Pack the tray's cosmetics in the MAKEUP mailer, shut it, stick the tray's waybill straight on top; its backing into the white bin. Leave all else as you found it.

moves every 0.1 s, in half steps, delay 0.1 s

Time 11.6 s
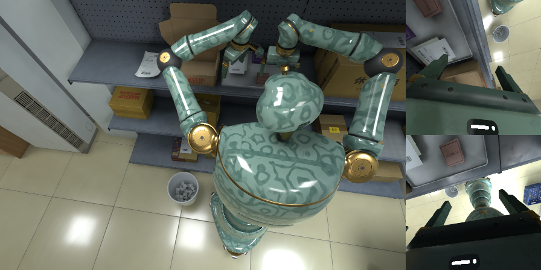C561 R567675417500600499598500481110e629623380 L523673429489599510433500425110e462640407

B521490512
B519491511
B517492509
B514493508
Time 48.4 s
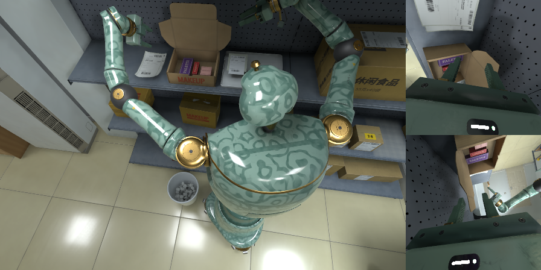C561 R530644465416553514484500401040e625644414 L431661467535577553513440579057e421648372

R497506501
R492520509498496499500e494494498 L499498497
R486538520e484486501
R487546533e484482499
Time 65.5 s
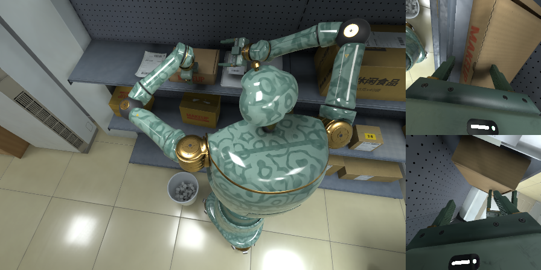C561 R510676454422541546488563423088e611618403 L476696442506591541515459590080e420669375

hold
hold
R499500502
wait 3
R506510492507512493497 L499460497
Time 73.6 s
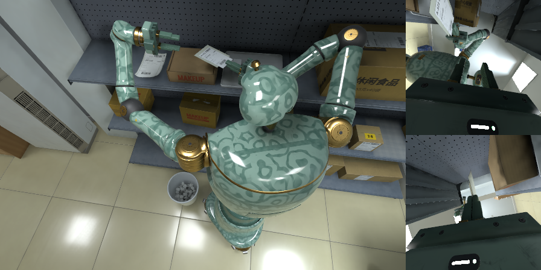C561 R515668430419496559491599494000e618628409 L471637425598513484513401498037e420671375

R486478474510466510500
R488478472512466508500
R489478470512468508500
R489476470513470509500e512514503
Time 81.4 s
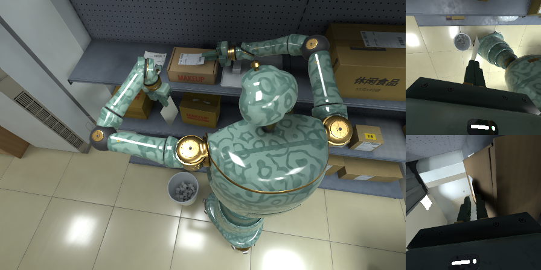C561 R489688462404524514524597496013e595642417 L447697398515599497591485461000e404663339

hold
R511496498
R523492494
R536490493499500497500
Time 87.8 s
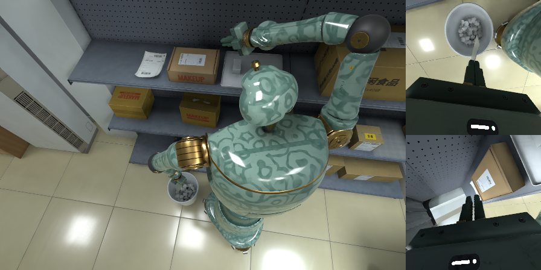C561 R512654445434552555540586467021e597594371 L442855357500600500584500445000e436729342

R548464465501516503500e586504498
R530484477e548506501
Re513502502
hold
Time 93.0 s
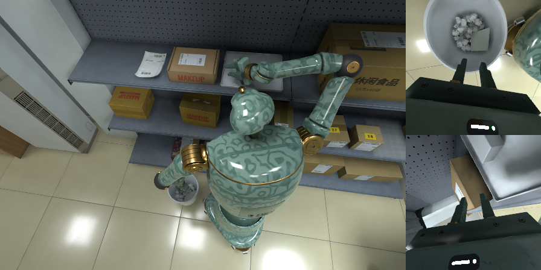C561 R518689440438550560536586465030e623647398 L442896357500600500584500445030e433772334

hold
hold
hold
hold
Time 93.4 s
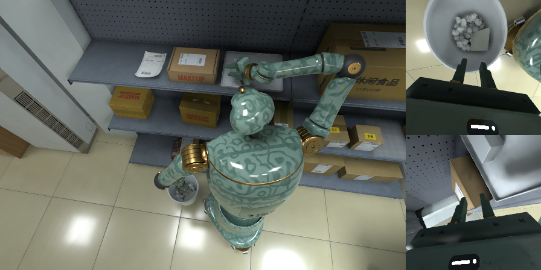C561 R518689440438550560536586465030e623647397 L442896357500600500584500445030e433772334

R501494498 L499496502
R502484497e505500513 L499486502e503488492
R501470496e507498522 L501472503e508476488
R501460496502500501500e505490521 L500462500e508466488
R501452496e504484515 L500452500502500501500e501458484
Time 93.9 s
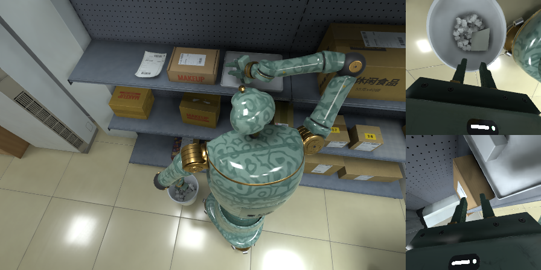C561 R518684440438550560536587465030e624646400 L442891357500600500584500445030e433768332

R501450498e505480511 L500448500e499454484
R501454498e503478507 L499454497e502458489
R500456500e501474506 L501458498e505460493
R500460500e501474503 L503460499e506462495
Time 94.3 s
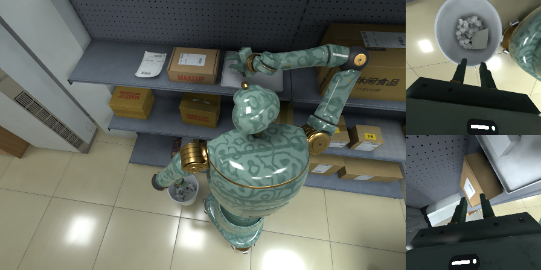C561 R518674439437550560536587466030e625642401 L442882357500600501584501445030e433760330

R500458500e501474503 L500458500e505462493
R500464500e501474503 L498462499e507464497
R500460500e499472502 L500460500e505460496
R500458500e499472502 L501458498e503460495
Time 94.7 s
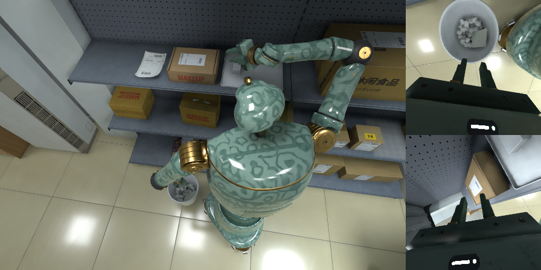C561 R518664439438550560536587466030e625635402 L442872357500600501584501445030e435749328

R500462500e501474503 L501460498e505462496
R500462500e501474503 L501462498498500499500e507462497
R500462500e501474503 L501462498e507464497
R502462501e499476504 L499460497e505462496
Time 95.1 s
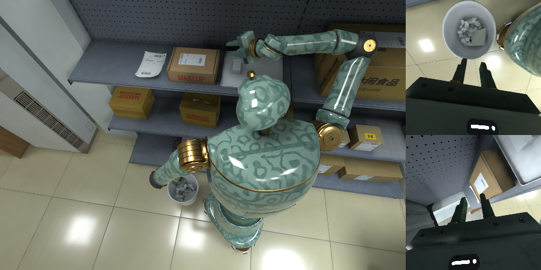C561 R518657440437550560536587466030e625630402 L442864357500600500584500445030e435743328

R502466501e500480507 L501464498e508464498
R501472503498500499500e499482509 L499470497e517468504
R499484502e498494511 L499482497e514480505
R499496502e499504509 L501494498
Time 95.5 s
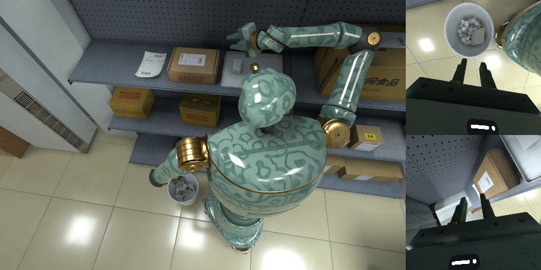C561 R518649440438550560536586465030e625625404 L442856357500600500584500445030e438734328

hold
hold
hold
hold
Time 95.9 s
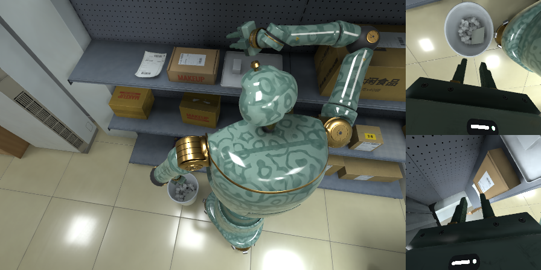C561 R518649440438550560536586465030e625626405 L442856357500600500584500445030e438734328

R501498498
hold
hold
hold
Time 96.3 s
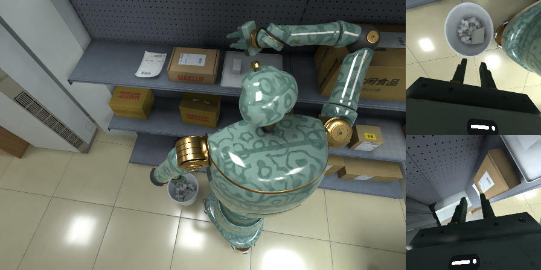C561 R518649440438550560536586465030e625626405 L442856357500600500584500445030e438734328

hold
hold
hold
hold
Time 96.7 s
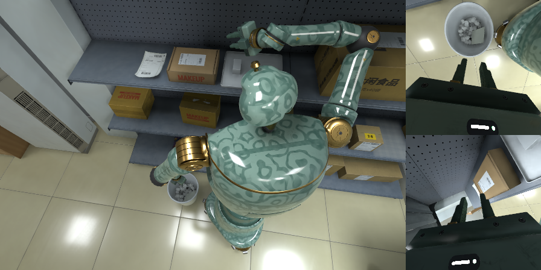C561 R518649440438550560536586465030e625626405 L442856357500600500584500445030e438734328

hold
hold
hold
hold
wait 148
done
